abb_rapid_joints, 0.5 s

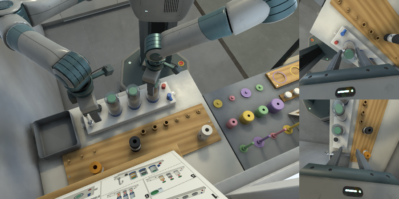R joints 106 39 -89 92 102 -100 121, 637 -239 241, 0 0 -100, 92 38 0, 56. L joints 123 7 -119 112 -65 58 160, 478 -33 132, 0 0 -100, 94 -33 0, 57. Torso joints 594. Base. Camera 933 -56 964, -43 1 -90, -1 100 1
T_ROB_R: MoveAbsJ [105.6,39.2,-89.0,91.7,102.2,-100.2,121.3], vmax, fine, tool0;
T_ROB_R: g_MoveTo 55.5;
T_ROB_L: MoveAbsJ [122.6,6.9,-118.7,111.9,-64.7,58.3,159.8], vmax, fine, tool0;
T_ROB_L: g_MoveTo 57.3;
Set_torso [593.7];
Set_base [0.0,0.0,0.0];

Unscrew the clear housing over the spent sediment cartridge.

T_ROB_L: MoveAbsJ [116.9,9.4,-112.2,111.7,-69.6,65.6,115.8], vmax, fine, tool0;
T_ROB_L: g_MoveTo 72.3;
Set_base [0.0,0.1,0.0];
